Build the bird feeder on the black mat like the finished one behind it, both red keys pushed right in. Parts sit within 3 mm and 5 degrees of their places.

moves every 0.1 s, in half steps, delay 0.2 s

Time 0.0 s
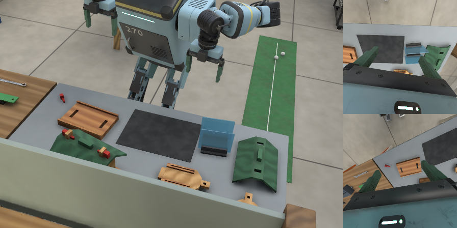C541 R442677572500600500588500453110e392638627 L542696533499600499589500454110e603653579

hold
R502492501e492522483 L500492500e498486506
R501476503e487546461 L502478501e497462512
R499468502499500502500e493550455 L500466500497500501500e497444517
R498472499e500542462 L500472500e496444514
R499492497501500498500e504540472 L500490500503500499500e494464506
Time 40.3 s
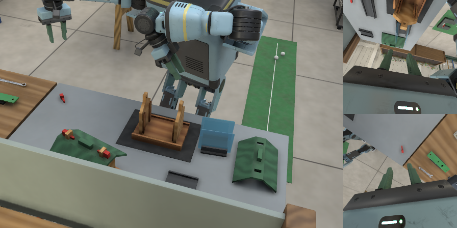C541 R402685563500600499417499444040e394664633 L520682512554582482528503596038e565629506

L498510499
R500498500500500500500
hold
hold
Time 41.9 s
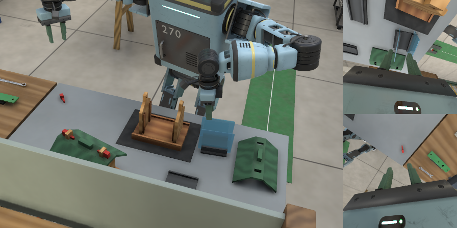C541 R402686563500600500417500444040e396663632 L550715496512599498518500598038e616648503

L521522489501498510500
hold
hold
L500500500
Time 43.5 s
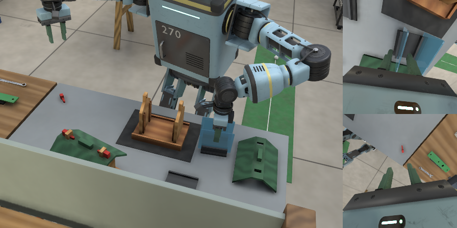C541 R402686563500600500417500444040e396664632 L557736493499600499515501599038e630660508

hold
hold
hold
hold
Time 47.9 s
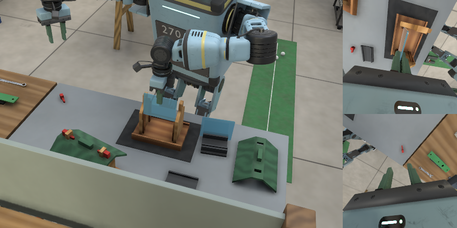C541 R402686563500600500417500444040e396663632 L503709506499600501529500596003e579643499

hold
hold
L502512501500498500500
L502528501
L500542500
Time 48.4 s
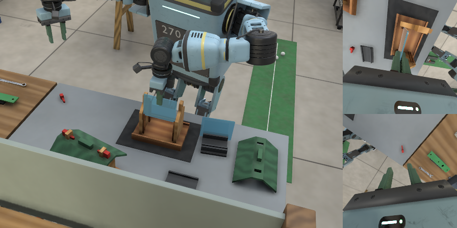C541 R402686563500600500417500444040e396663632 L503710506499600501529500596003e579643499

L499550502
L500554500e490520496
L500554500
L500544500
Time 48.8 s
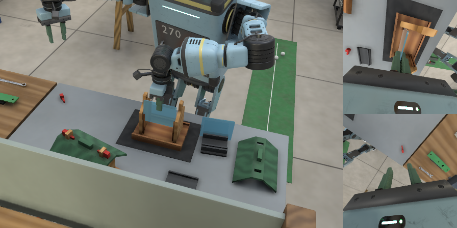C541 R402686563500600500417500444040e396664632 L503718506499600501528500596003e578648498

L499534502
L499522502
L500514500
hold
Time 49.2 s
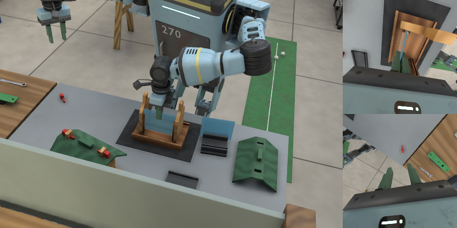C541 R402685563500600500417500444040e396664632 L503728506499600501528500596003e577652497

hold
hold
L500500500500500500536
hold
hold
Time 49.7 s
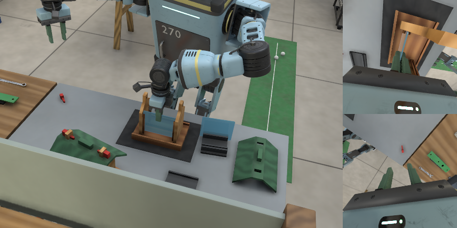C541 R402686563500600500417500444040e396664632 L502730506499600501528500596003e576653497

hold
hold
hold
L500486500
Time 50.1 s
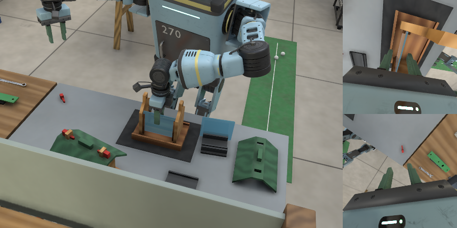C541 R402686563500600500417500444040e396664632 L502730506499600501528500596039e576653497

L500462500
L512434500
L534410502500498500500
L559406504500496500500e567448509
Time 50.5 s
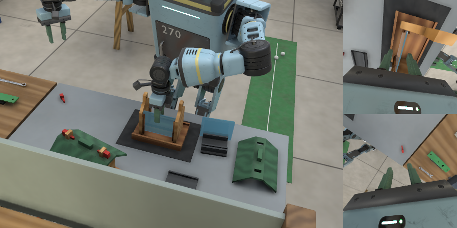C541 R402686563500600500417500444040e396664632 L503726506499600501528500596039e577651497

L578414504500494500500
L596448506501494498500
L611496508501494498500
L618536508499492497500
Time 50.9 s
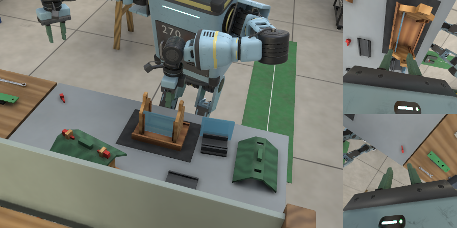C541 R402685563500600500417500444040e396663632 L512709507498600500526500597039e591641499

L616558507499492497500
L611566508501494498500e604542530
L603564508501494498500
L586554507501494498500
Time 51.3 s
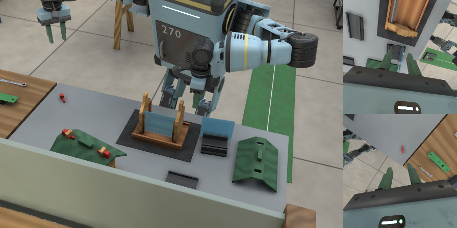C541 R402686563500600500417500444040e396663632 L536710509499600499521501598039e616647503

L561540505501496498500
L536522503500498500500
hold
L503502499
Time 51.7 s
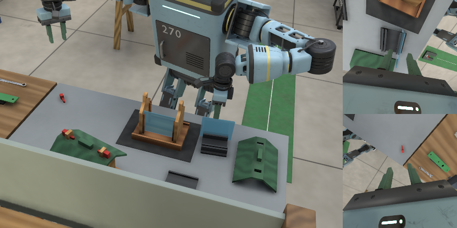C541 R402685563500600500417500444040e396663632 L558724510500600500516500599039e634655511

hold
hold
L500514500
L500528500
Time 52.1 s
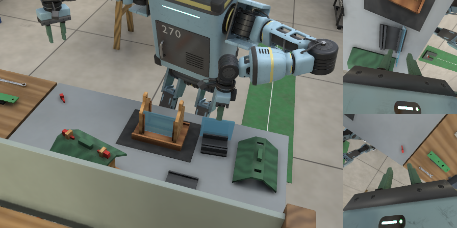C541 R402686563500600500417500444040e396663632 L560725510500600500516500599039e636657512

L500538500497498501500
L500542500
L500538500
L500528500
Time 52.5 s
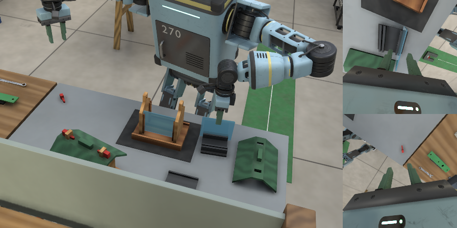C541 R402686563500600500417500444040e396663632 L560731510500600499515501599039e635658511

L500516500
hold
hold
hold
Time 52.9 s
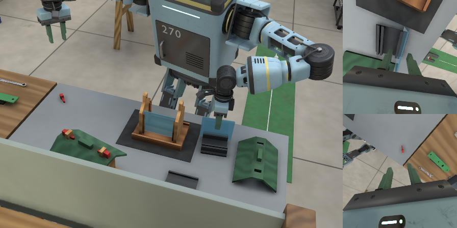C541 R402686563500600500417500444040e396663632 L560737510500600499515501599039e634660510

L500500500500500500462
hold
hold
hold
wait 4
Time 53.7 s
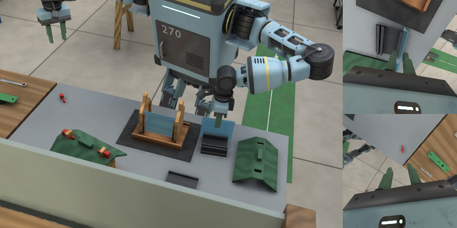C541 R402686563500600500417500444040e396663632 L560737510500600499515501599011e634660510

L500486500
L500464500e504484505
L494436501e504472505
L483408504500502500500e494462501
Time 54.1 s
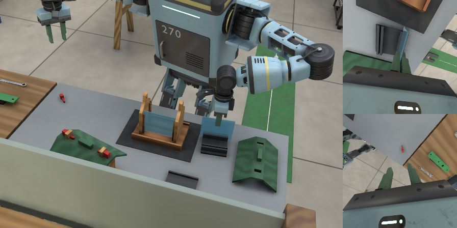C541 R402686563500600500417500444040e396663632 L560736510500600499515501599003e634660510

L470390507
L454386509500504500500
L448390512
L445394513503504499500
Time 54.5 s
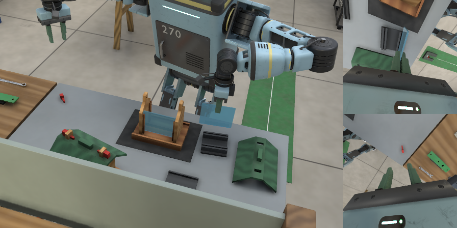C541 R402685563500600500417500444040e396663632 L556717511499600498516502599003e633652511

L434416515502504501500e431438485
L416452521500506500500e411444480
L397482525500508500500e390458476
L382498530501508503500e376470479
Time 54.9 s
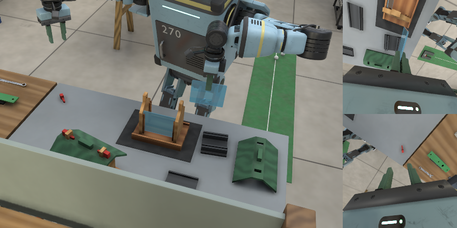C541 R402686563500600500417500444040e396663632 L546696514499600500519501598003e621640507

L384504531501508503500e378478487
L393514527501508503500e386488494
L419524520501506503500
L455534512
